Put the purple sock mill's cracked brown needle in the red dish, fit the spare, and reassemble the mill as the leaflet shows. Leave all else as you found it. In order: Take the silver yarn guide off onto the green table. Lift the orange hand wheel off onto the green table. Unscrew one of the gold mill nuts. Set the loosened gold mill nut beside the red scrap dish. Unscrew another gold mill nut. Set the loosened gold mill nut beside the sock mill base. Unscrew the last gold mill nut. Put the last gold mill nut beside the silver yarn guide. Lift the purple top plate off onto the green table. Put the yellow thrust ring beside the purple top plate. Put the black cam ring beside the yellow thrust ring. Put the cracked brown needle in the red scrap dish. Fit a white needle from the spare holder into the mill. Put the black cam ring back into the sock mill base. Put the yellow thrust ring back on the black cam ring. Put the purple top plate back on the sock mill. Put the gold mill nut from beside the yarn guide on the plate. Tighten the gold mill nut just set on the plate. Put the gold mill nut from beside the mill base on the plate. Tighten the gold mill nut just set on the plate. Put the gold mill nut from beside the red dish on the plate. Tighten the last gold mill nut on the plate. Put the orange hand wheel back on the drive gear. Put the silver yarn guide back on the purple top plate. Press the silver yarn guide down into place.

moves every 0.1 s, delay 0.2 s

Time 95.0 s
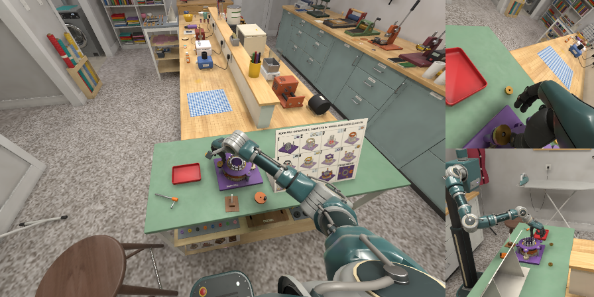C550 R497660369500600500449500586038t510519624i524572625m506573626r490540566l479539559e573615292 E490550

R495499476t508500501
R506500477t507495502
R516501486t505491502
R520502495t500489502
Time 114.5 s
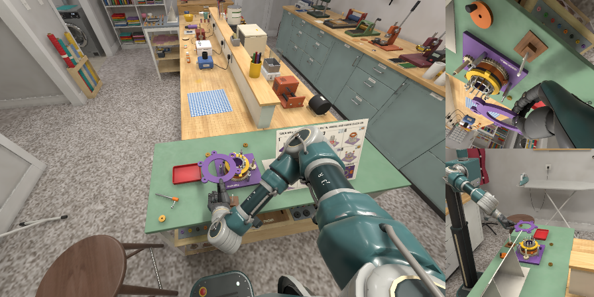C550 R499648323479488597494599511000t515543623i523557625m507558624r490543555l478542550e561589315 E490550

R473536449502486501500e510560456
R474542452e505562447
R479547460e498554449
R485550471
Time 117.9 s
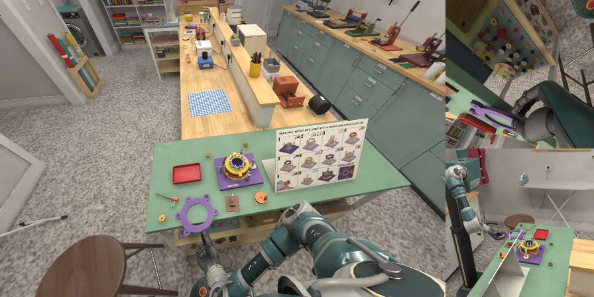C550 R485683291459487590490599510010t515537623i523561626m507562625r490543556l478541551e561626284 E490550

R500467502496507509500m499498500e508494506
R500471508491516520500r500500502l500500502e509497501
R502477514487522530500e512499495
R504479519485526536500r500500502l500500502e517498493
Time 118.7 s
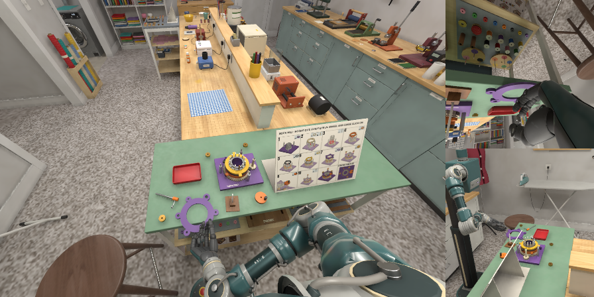C550 R490664297500498600444583502019t515529625i523564626m506564625r490541564l479539558e571624283 E490550

R511482535491529539500e516495495
R512483537492530538500e513496495
R513484539493531538500e511498495
R514484539494531537500e508499495
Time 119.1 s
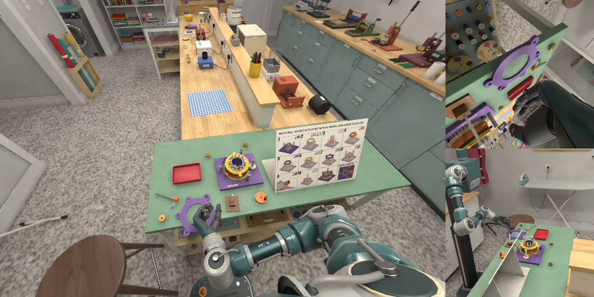C550 R495658310535523591413543522019t515529625i523564626m506564625r490540566l478539559e577622281 E490550

R515485539495532536500e504501495
R515485540496534536500e499503496
R516487540496535535500e495505496
R516487540497536534500e490506498
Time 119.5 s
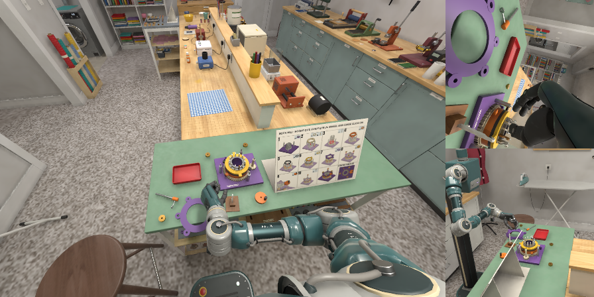C550 R503652328551557565423497564019t515529625i523564626m506564625r490540566l478539559e580622278 E490550

R517488540497537532500
R518489540496538531500
R518491539496539530500
R518493539495540529500
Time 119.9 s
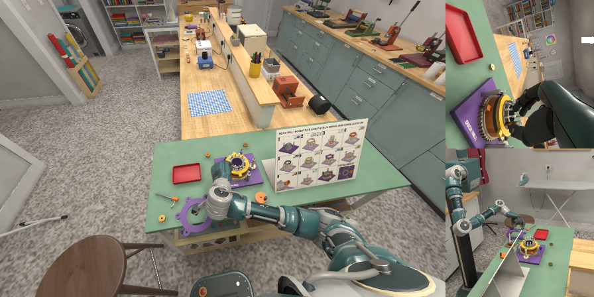C550 R509649341545580539464476590019t515529625i523564626m506564625r490540566l478539559e576624278 E490550

R518496537495540527500e468505510
R518499535494540526500e467502514
R515503528494535522500
R510507519495526516500
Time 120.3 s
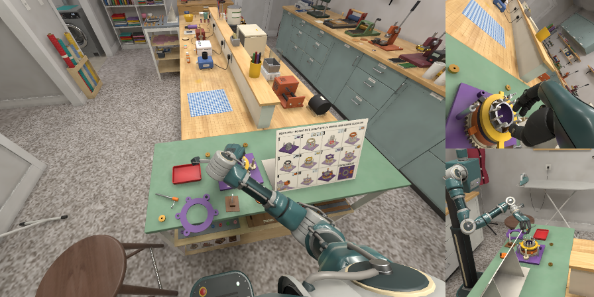C550 R516647356522597513528481594019t515529625i523564626m506564625r490540566l478539559e565627280 E490550

R506507510497515508500
R502504504499507503500
hold
hold
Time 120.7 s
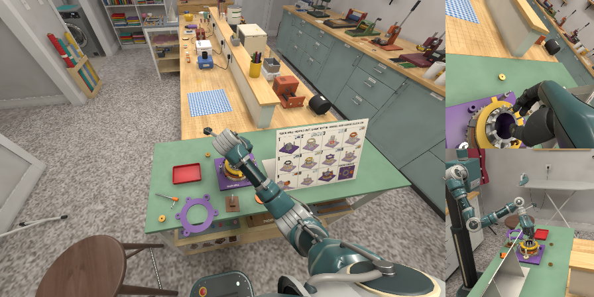C550 R520650364501600501564499577019t515529625i523564626m506564625r490540566l478539559e555628283 E490550

hold
Rt500498500i501503500
Rt500483502i501521500m500511501r499500506l501499501
Rt499461498i500543495m500534499r498509529l501500517
Rt500446488i499555485m499554490r494544547l497519540
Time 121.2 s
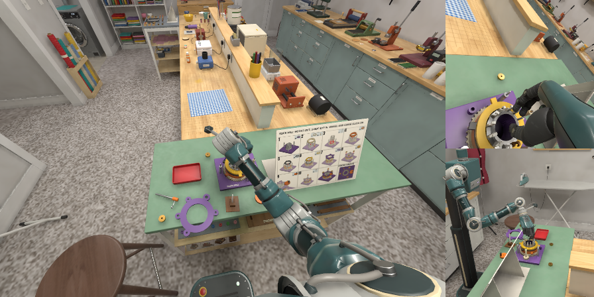C550 R520650364501600501565499576022t515528625i524566626m506564625r490540566l478539559e555628283 E490550

Rt500452481i496540485m498548486r497583533l492562539
Rt500470483i497525485m498534484r499574512l488582508
Rt501488490r502545493l494562487
Rt501496496r502518491l499527483
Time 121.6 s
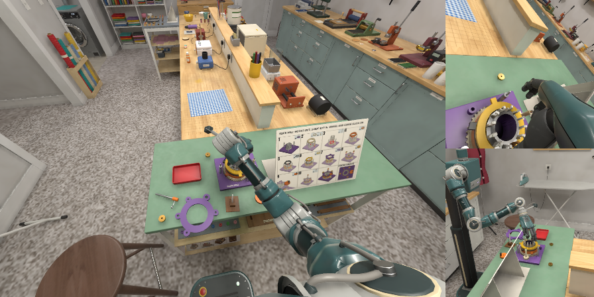C550 R520650365501600501565499576096t515471613i522622613m505620616r485599616l473577606e555628283 E490550

Rr500509494l501508492
R499504498t500505505i500494506m500493506r500498503l502500501
R499513498t500511509i500489510m500489509r500494506l501499502
R498522497i500495503m500497501r500495505
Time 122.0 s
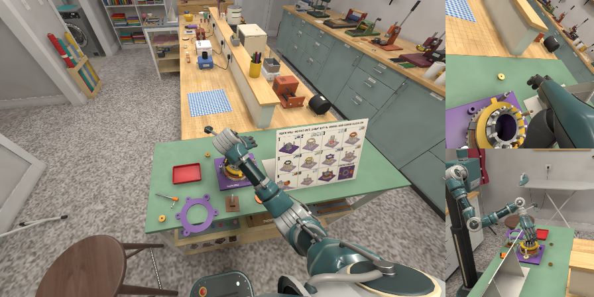C550 R520650365501600501565499576096t516464607i521630607m504630609r487629605l470622587e555628283 E490550

R497526497500499500500t500499500i500497502m500498501r500499501
R497525496t500499499i500497502m500497502r500496503l501496504
R498522497t500500499m500496504
R499518498t500503501
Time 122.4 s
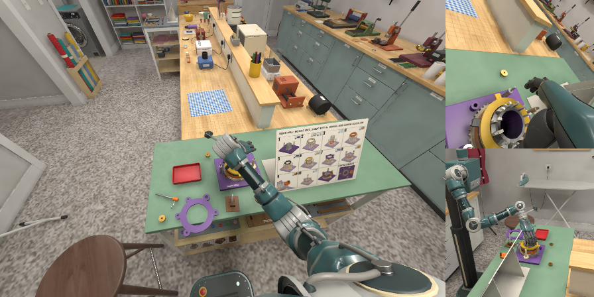C550 R520658364501600501565499576096t515473615i521622613m504624613r488624611l471620590e555629280 E490550

R499516499t500503502m500499501
R500512499t500501501
Rt500501501
Rt500504502i500496502m500497501
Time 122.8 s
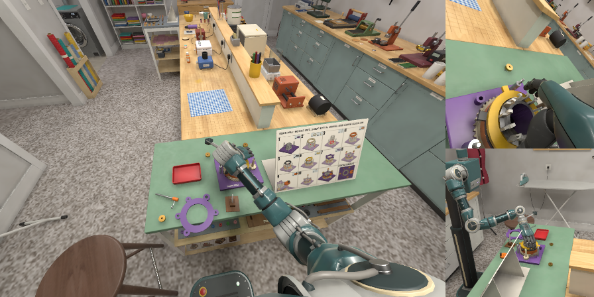C550 R519666364501600501564499576096t516473614i521619616m504620617r488620614l472616593e554631278 E490550

R499499499t500521508i500488505m500493502
Rt499500500i500501500m500501500
Ri500505498m500503499
Ri500505498m500499502r500495503l500495504
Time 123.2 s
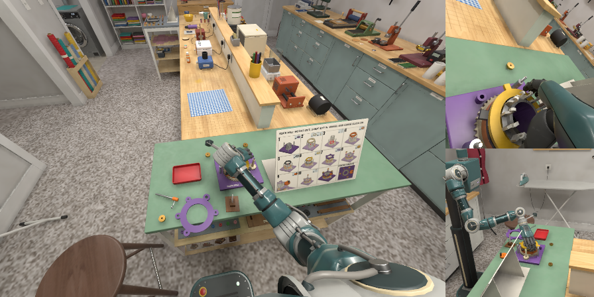C550 R519668364501600501564499576096t515480618i521614618m504617618r488620614l472616593e554631278 E490550

Rm500495503
Rt501499499m500495503r500495503l500495504
Rm500495503r500496503l500494504
Rm500496503r500496503l500492505
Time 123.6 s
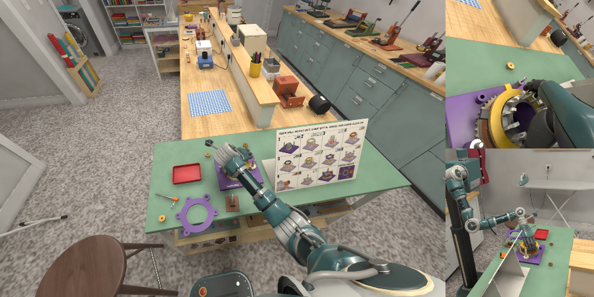C550 R519668364501600501564499576096t514476616i521618617m504616620r488616616l472611598e554631278 E490550

Rm500495503r500496503
Rm500495503r500495503l500496502
Ri500499500m500499500l499498501
Rt500506503i500496502m500498500r500498501l499507496
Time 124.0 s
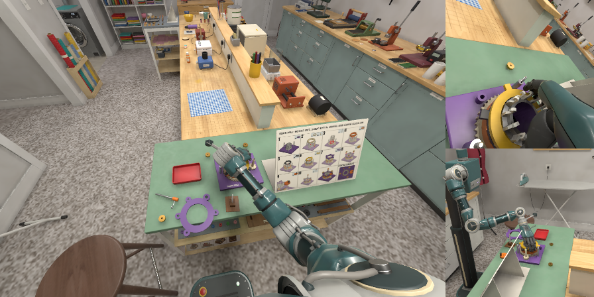C550 R519667364501600501564499576096t516475615i521617617m504611623r488611619l473600604e554631278 E490550

Rt500515506i500491504m500496500l499508496
Rt500522508i500488505m500493501
hold
R499499499i500492503m500489502r500499500
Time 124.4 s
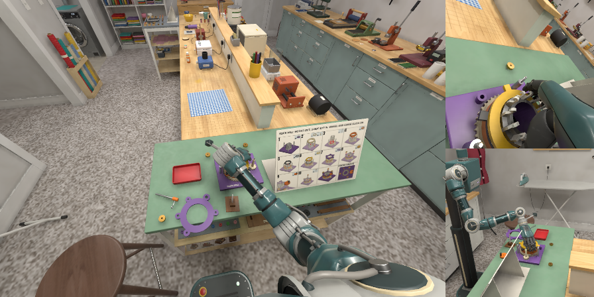C550 R519667364501600501564499576096t516483619i521611620m504609624r488608621l472603603e554631278 E490550

R499498499t499516503i499488504m500484502r500496500l500498501
R499495499t498517503
R499491498m501484502r500495501l500498501e503497504
R499489498
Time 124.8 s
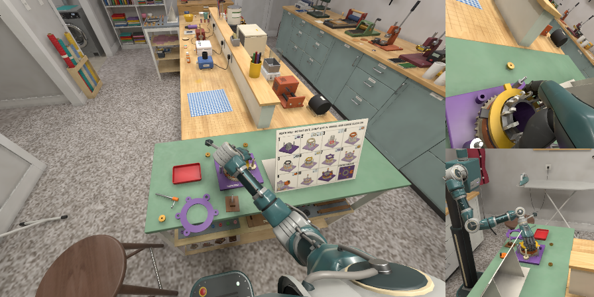C550 R519667364500600501564499576096t516486621i521610621m504610624r488607621l472604602e554631278 E490550

hold
hold
hold
R500493499501499501500t497516503r500496501
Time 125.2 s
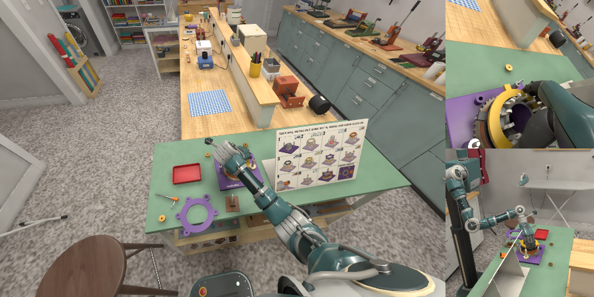C550 R519664363501600501564499576096t516486621i521610621m504608624r487606621l472602603e555630279 E490550

R500487498502498503500
R500482498
R500480498501499501500
R499476499500499500500
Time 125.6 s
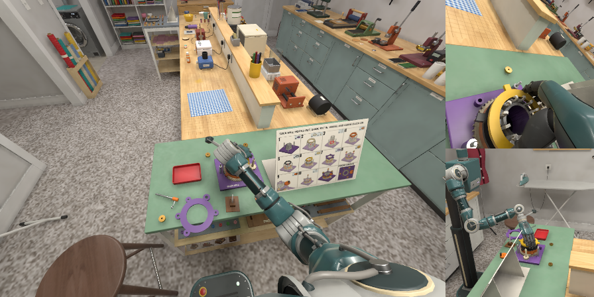C550 R519660363498600503563499577096t516485621i521609621m504608624r487605621l472602603e556630278 E490550

R497473497500498500500t496516503r501496501
R490472491500493500500
R482474482500487500500
R468483469500481499500e504502495
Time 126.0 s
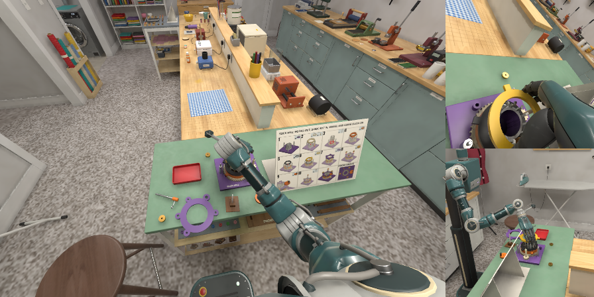C550 R519652363498600503561499579096t515485621i521609621m504608624r487605621l472602603e556629280 E490550

R457495459500478499500e502506489
R450507453499477500500e498509484
R449515452499478500500e496510482
R450522453500479500500t498515502r501495501
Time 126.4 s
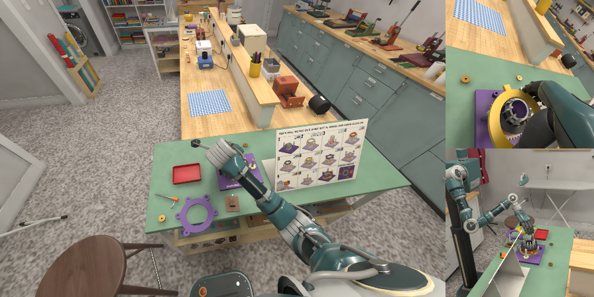C550 R503647348498600502535499594096t515485621i521609621m504608624r488605621l472602603e557631276 E490550

R452528455500479500500
R454534457500479501500
R458540461499481501500
R468545470499485501500e501505485
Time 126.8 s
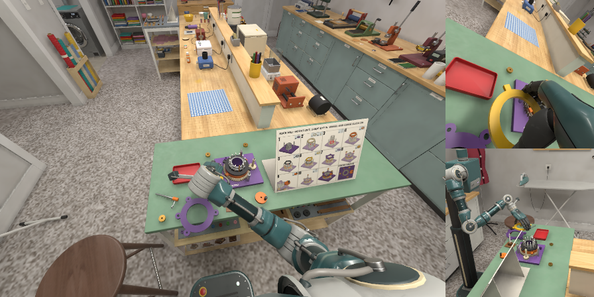C550 R484658330497600501506499600096t515486621i521609621m504608624r488605621l472602603e555635268 E490550

R480546481500490500500e503503489
R491540490500495500500e504502492
R497530496
R500516499
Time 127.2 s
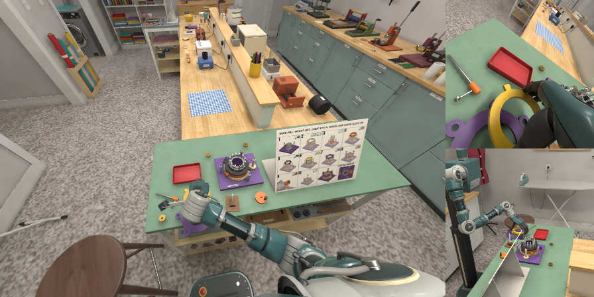C550 R475674322497600500490499600096t515485621i521609621m504608624r488605621l472602603e555636264 E490550

Rt497513502m502485502r500494502
hold
hold
Ri498489503r501496501
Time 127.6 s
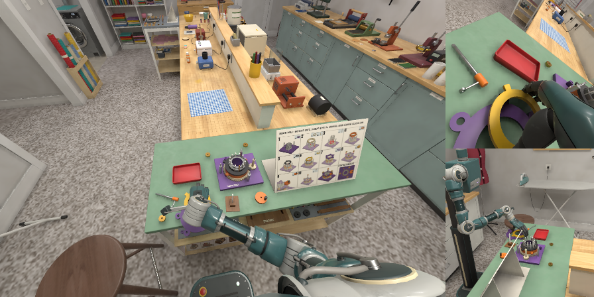C550 R474680321497600500490500599096t515485621i521609621m504608625r487605622l472602603e555637262 E490550

R499500499
R499501497
R498501495
R498501494
R499502495
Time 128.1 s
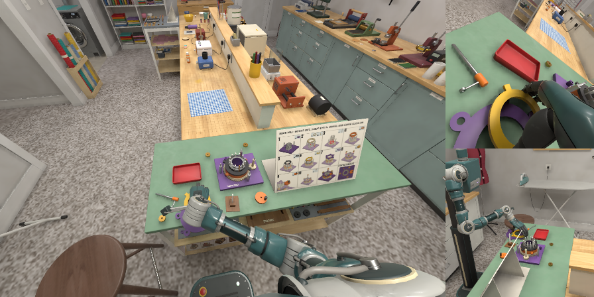C550 R474680321497600500490500599096t515485621i521609621m504608625r488605622l472602603e555637262 E490550

R500503497
R500504498
R499504499
R499504499500499500500
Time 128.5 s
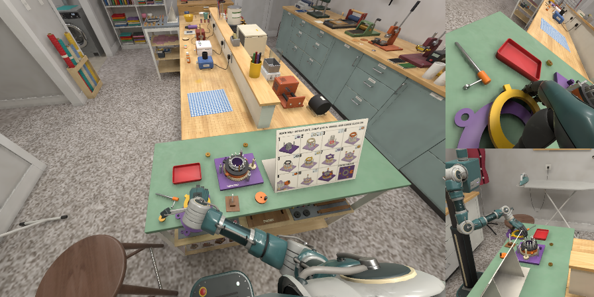C550 R474681320497600500490500599096t515485621i521609621m504608625r488605622l472602603e555637261 E490550

R499499499500500500500
hold
hold
R500500499
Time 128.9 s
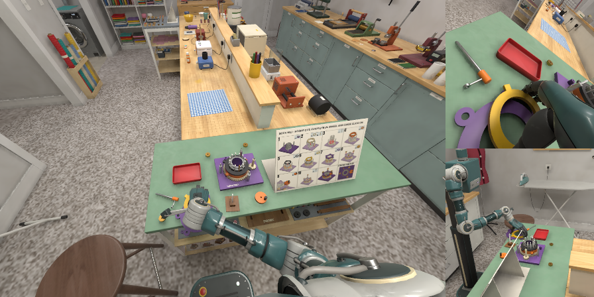C550 R474681320497600501490499599096t515485621i521609621m504608625r488605622l472602603e555637261 E490550

hold
hold
Rt498510502i499492503m501489502
R499499499t499503501i500497501m500496501r500499500
R499498499t500499500i500501500m500501500r500501500
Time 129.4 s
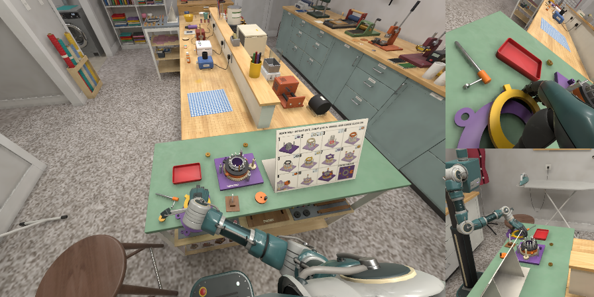C550 R474681320497600500490499599096t515485621i521609621m504608625r488605622l472602603e555637261 E490550

R499497499t500499499i500501499m500501499r500502500l500502499
R499489499t500499498i500502498m500502498r500502499l500503498
R499480499500499500500t500498498i500502498m500502498r500502499l500503498
R500470501500498500500t499496498i500506496m500507495r500507496l500507495
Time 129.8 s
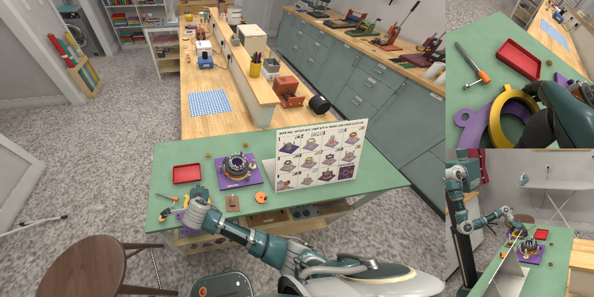C550 R474681320497600500490500599096t516483620i521611621m504610624r488606622l472604603e555637261 E490550

R504465503500497499500t499493497i500507496m500509494r500510494l500510493
R514461513501495499500t498495498i500505498r500510494l500509493
R525461523501492499500t498497498r500507496e525487525
R536464534500490499500t501499499i500501500r500504498l500502498
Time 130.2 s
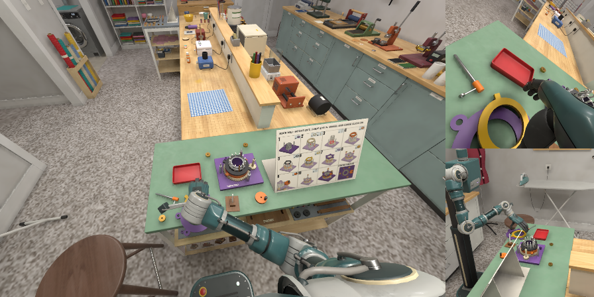C550 R475668321497600500487499599096t515477617i521617617m504617619r488615617l472613596e556636263 E490550

R541468539500489499500
R544473542500489499500t501499500
R545478542501490499500
R546483543501490499500
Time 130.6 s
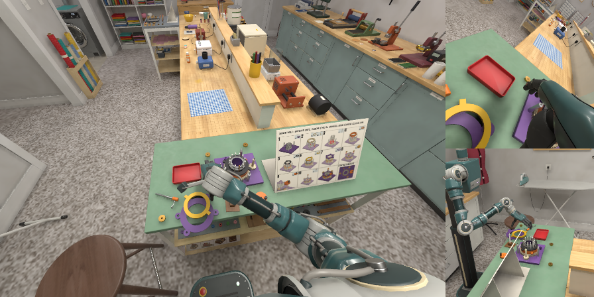C550 R490654335498600500473499596096t515475616i521619616m504619617r487620614l472614595e568630273 E490550

R546488544501489499500
R544495542501489499500
R539503537501491499500
R527512525501494499500
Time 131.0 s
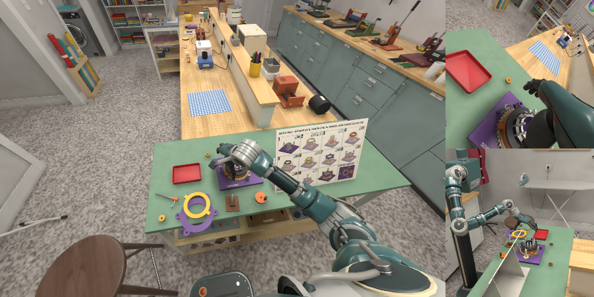C550 R509648353499600501459499591096t515475616i521619616m504619617r487620614l472614595e582619280 E490550

R514515513501496500500
R505512504
hold
hold
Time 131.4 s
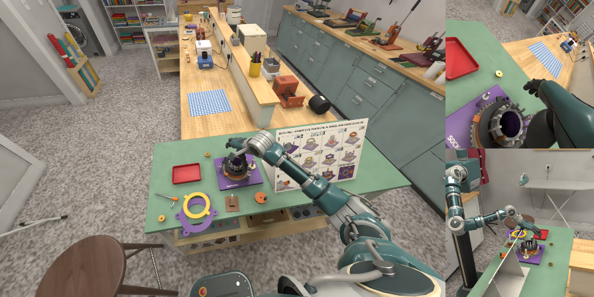C550 R519653362499600501451498587096t515475616i521619616m504619617r487620614l472614595e589613281 E490550

hold
R499508499
R499517499
R500524498
R500524499
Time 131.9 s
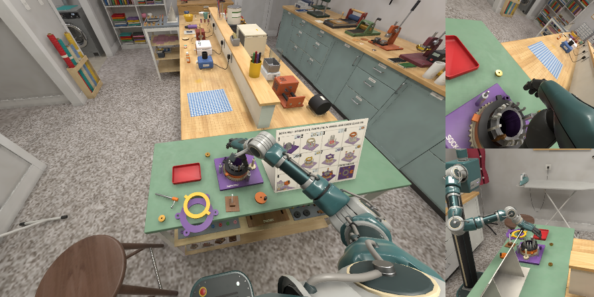C550 R519654362499600502451498587096t515475616i521619616m504619617r487620614l472614595e589614281 E490550

R500522499
R499518499
R499516499
R500514499
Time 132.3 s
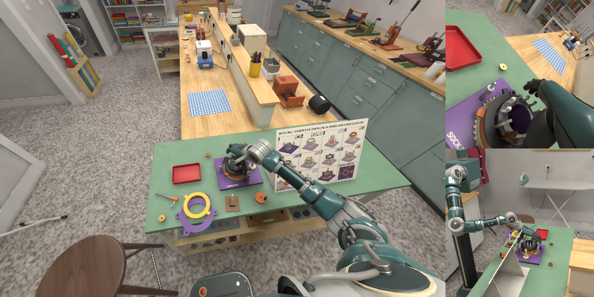C550 R519665362499600501451498587096t515475616i521619616m504619617r487620614l472614595e587617278 E490550

R499508499
hold
hold
hold
